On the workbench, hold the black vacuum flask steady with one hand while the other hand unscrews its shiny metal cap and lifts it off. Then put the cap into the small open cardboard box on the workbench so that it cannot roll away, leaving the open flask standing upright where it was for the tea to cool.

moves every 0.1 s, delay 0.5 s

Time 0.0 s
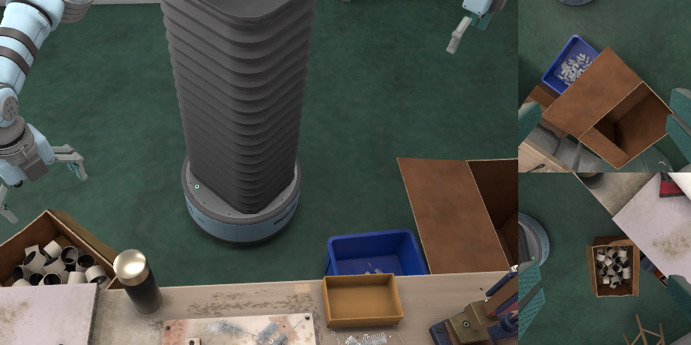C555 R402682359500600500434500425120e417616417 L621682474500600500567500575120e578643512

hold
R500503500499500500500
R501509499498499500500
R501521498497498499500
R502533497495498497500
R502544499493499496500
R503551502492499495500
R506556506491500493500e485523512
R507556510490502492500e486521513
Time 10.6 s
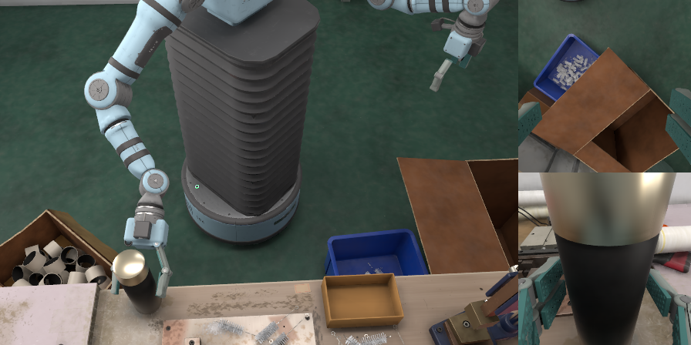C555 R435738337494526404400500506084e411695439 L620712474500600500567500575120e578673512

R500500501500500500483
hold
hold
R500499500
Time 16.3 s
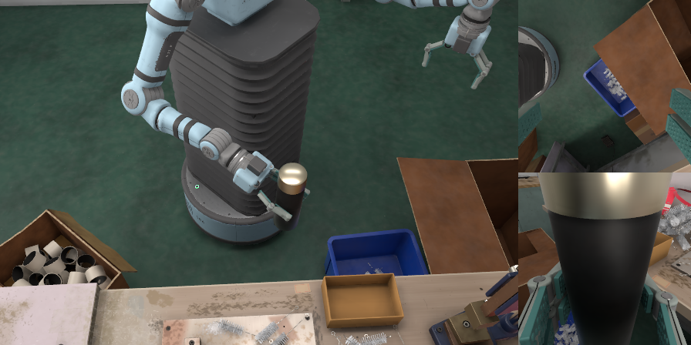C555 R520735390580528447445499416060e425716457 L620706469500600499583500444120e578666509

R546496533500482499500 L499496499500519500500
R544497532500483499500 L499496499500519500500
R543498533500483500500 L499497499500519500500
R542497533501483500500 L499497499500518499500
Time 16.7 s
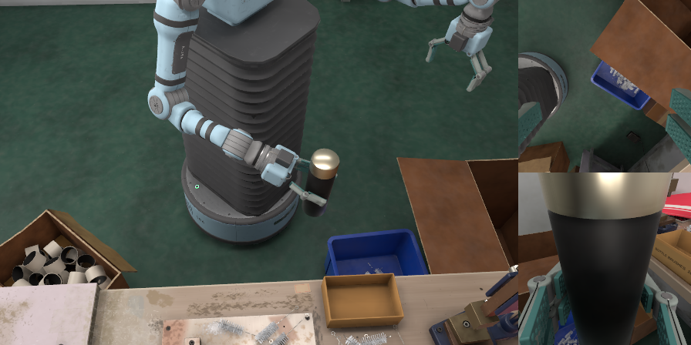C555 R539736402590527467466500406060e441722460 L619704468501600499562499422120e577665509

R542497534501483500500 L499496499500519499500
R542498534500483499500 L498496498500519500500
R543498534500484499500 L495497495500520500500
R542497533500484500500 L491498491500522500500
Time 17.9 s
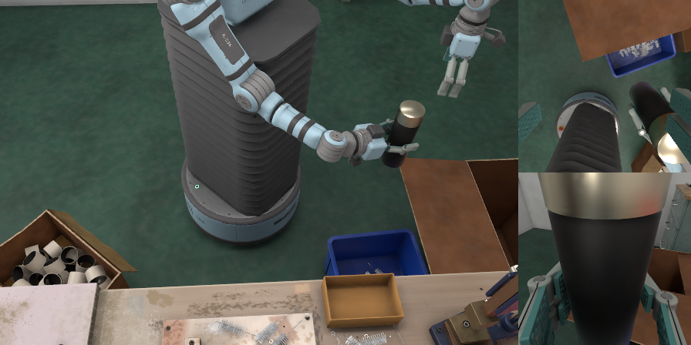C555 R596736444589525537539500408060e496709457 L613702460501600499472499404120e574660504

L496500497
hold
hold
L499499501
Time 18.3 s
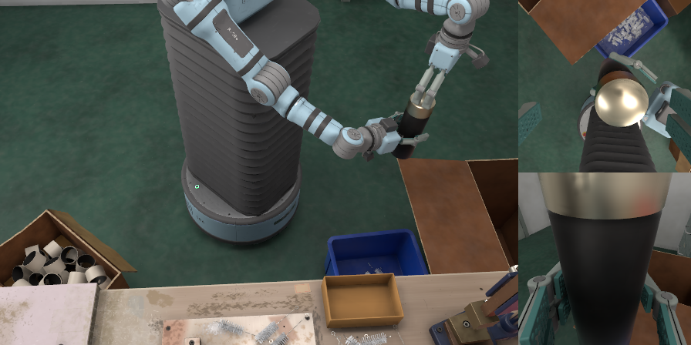C555 R601736450585526545547500412060e504701454 L602702450500600500439500421120e567655499

L499499501
hold
hold
hold
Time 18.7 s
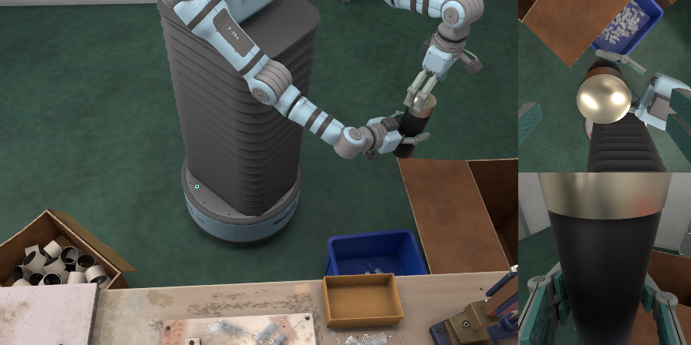C555 R602736450585526546547500412060e504700454 L599702449500600500433500425120e566654498

L499499501
R499499500
hold
hold
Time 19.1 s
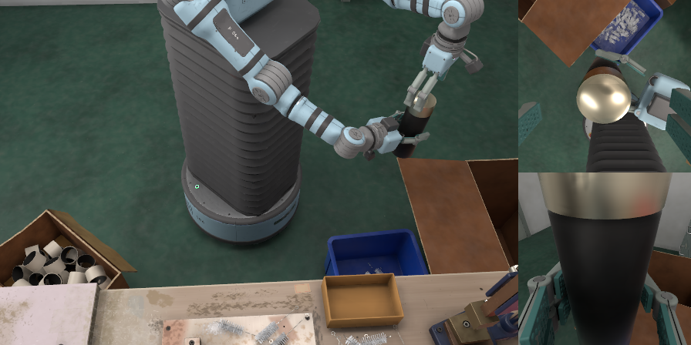C555 R602735450585526546547500412060e504700454 L599702449500600500434500425120e566654498

hold
L499502501500500500494
L499506501500500500480
L499511500
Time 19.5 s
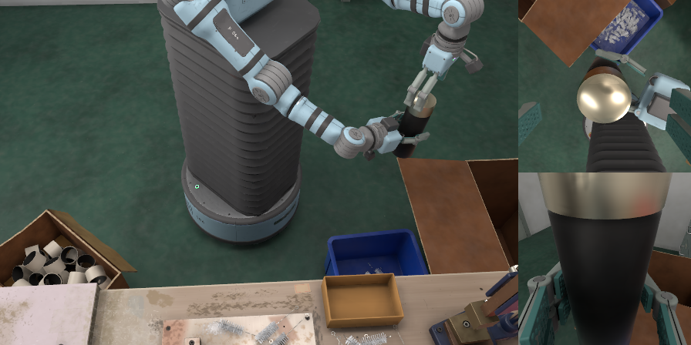C555 R602736450585526546547500412060e504700454 L599702449500600500434500425120e566655498

L499515500500500500478
L499515501
L499512501500500500470
L499507500
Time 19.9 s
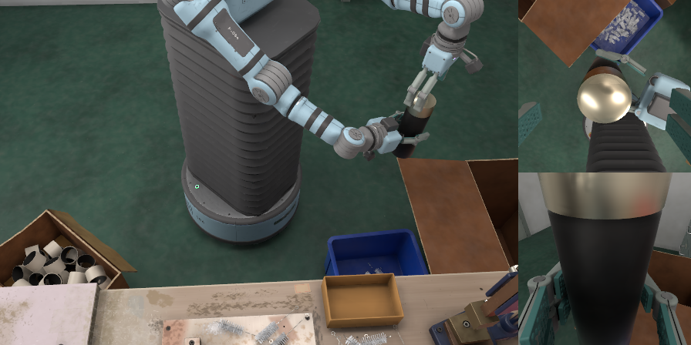C555 R602736450585526546547500412060e504700454 L599703449500600500434500425117e566656498

hold
R500498500 L499500500
hold
L499500500500500500490
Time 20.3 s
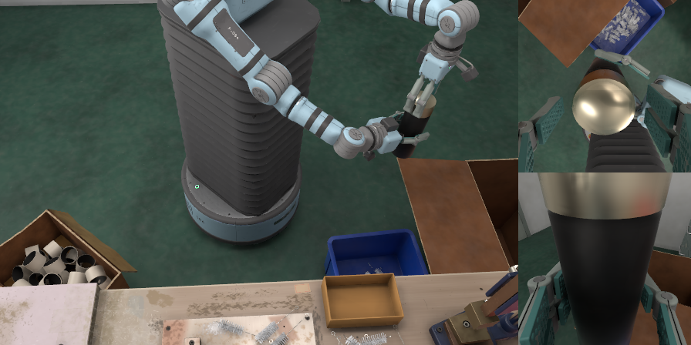C555 R602736450585526546547500412060e504700454 L599708449500600500434500425082e566660498

L500500500500500500490
L500500500499500500490
R500498501499500500500
hold
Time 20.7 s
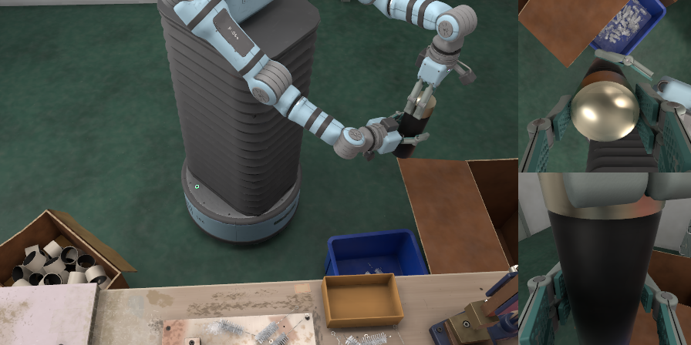C555 R602736450585526546547501412060e504700454 L599710449500600501434500425063e566661498

hold
hold
hold
hold
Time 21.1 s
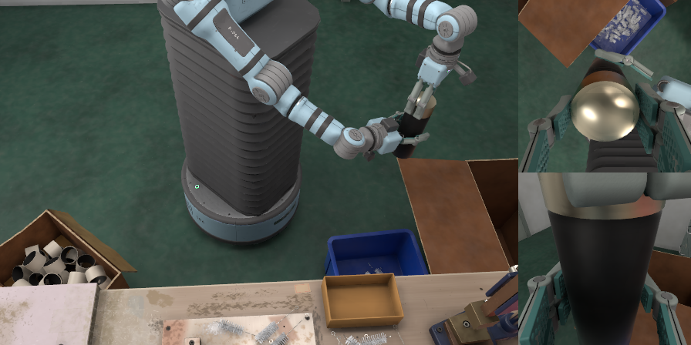C555 R602736450585526546547500412060e505700453 L599710449500600501434500425062e566660498

hold
L499500500500494500500
L499500500500486500500
L500500499499478499500
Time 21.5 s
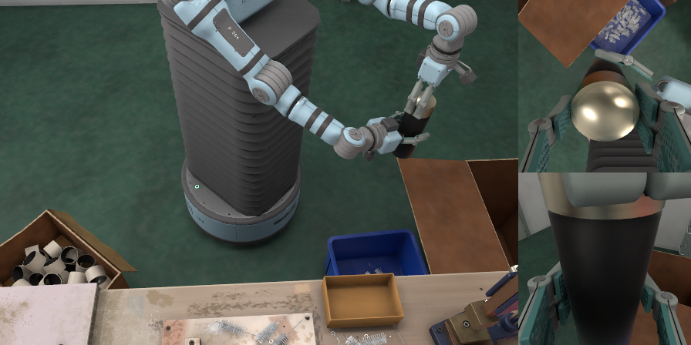C555 R602736450585526546547500412060e504700454 L599710449500600501434500425062e566661498

L500500499499473499500
L501501499499465500500
L501501499499459500500
L500500500499464500500
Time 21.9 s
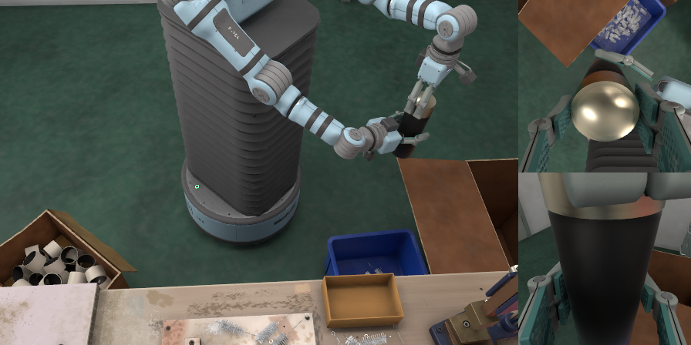C555 R601736451584526547548501412061e505700453 L599710449499600501435500424062e566660498

L499500500499474500500
L499500500499481500500
L499499501499482500500
L499500501499482501500
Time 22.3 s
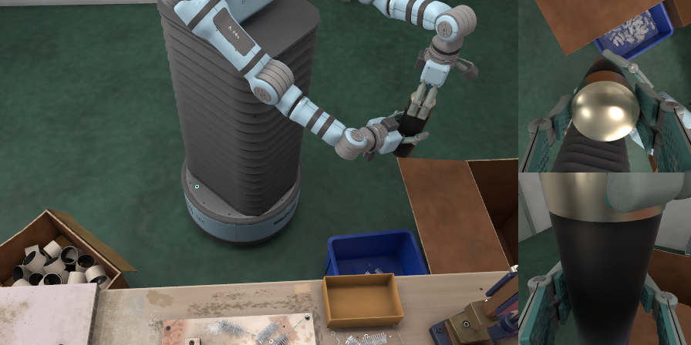C555 R601736451583527548550501413060e505698452 L599710449500600502466501406062e565660498

L499500500500479501500
L499499500500467501500
L499499501499454500500
L499499501499447500500
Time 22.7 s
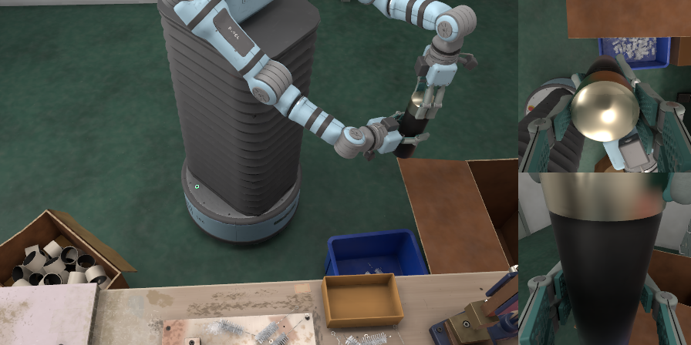C555 R602736450585526546547500412060e504700454 L599710449501600501508501400062e565660498

L499499501500445500500
R499498500501500499500 L499499501500446501500
L499499501500446501500
L499499501500447501500
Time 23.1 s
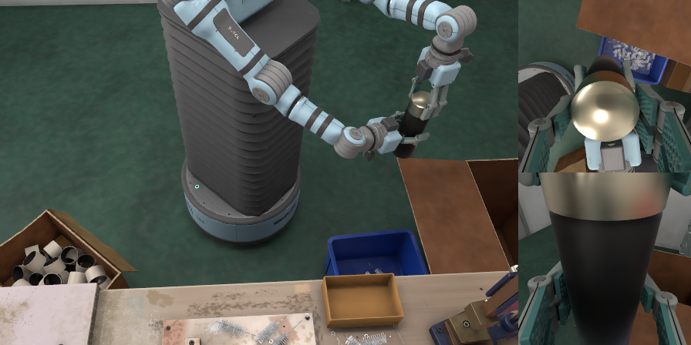C555 R602736450585527546547500412060e504700454 L599710449500600501544501410062e565660498

L498499501500446501500
L498499502500446500500
L498499502500446501500
L498499502499445501500
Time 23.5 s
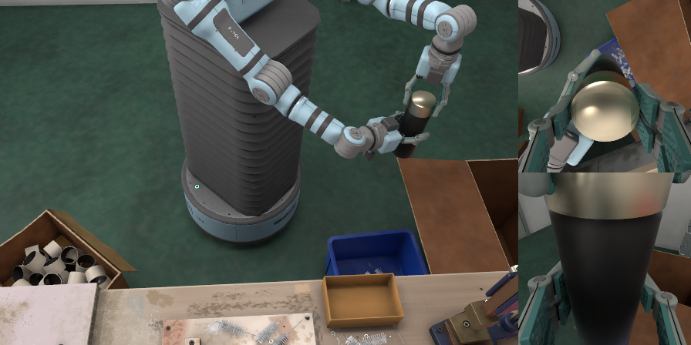C555 R602736450585526546547500412060e504700454 L599710449501600501596500471062e565661498

L498499501499446501500
L498500501500447501500
L499499501500447501500
L499499501499446501500
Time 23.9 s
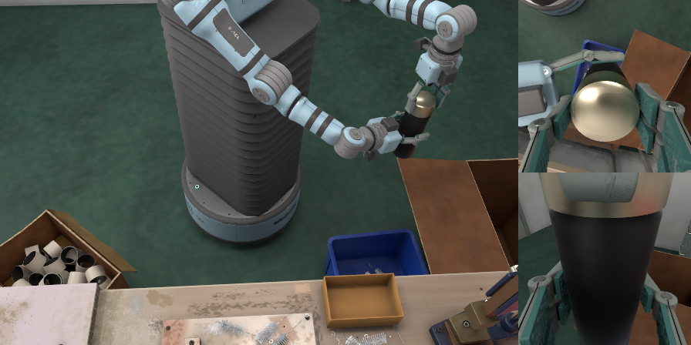C555 R602736450585526546547500412060e504700454 L599710449501600501587499549062e565660498

L498499501499446501500
L498499501499446501500
L498499501499446501500
L498499501500447501500
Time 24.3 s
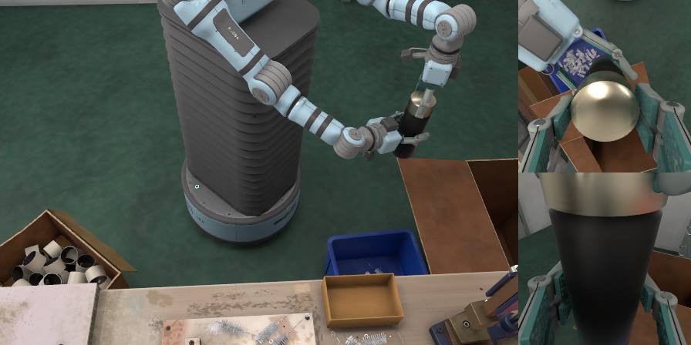C555 R602736450585526546547500412060e504700454 L599710449501600501522499597062e565661498

L499499501500446501500
L499499501499445501500
L499499501499447501500
L498499500500456501500
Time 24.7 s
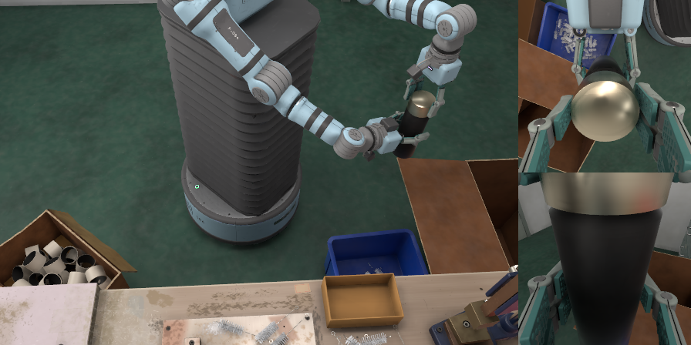C555 R602736450585526546547500412060e504700454 L599710449501600501443500582062e565661498

L498499500500466501515
L498499501499481501500
L499500501499497501500
L500500501500514500500
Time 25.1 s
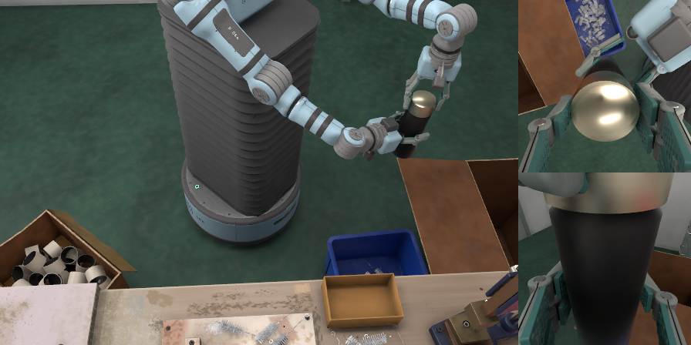C555 R602736450585526546547500412060e504700453 L599710449501600501401501514062e565660498

L499500501500528500500
L499499500500542500500
L499500501500553501500
L499500501500557501500
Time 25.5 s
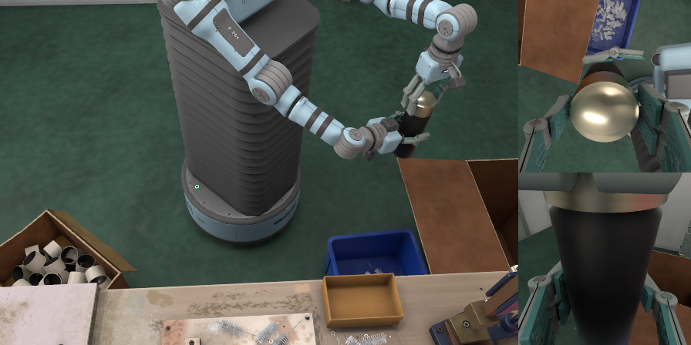C555 R602736450585525546547500412060e504700453 L599709449500600501407500464074e565660498

L500499500500556500500
L499499500500547500500
L499500501500536500470
L499500501500519500500
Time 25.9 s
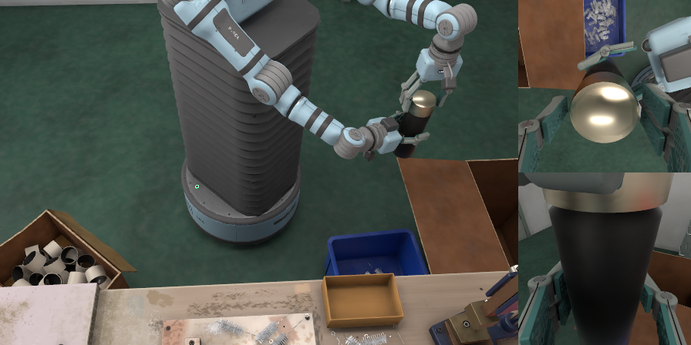C555 R602736450585525546547500412060e504700454 L599710449500600500400500503077e565660498

L499499500500503500500
L499499501500486500500
L499499501500471500500
L499499501500457500500
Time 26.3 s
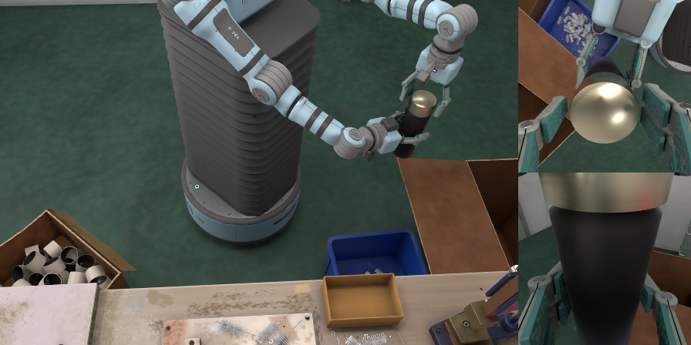C555 R602736450585525546547500412060e504700454 L599710449500600501433499574077e566659498

L499498501500447500500
L499498501500442500500
L498498501500444500500
L499496501500452500500
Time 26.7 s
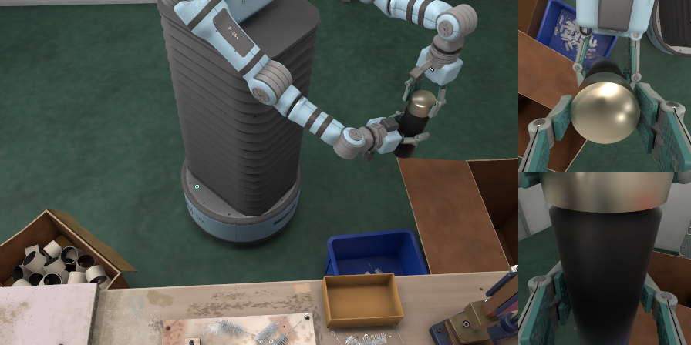C555 R602736450585525546548500412060e504700454 L599710449500600500440500580062e566660498

L499494501500465500500
L499495501500481500500
hold
hold
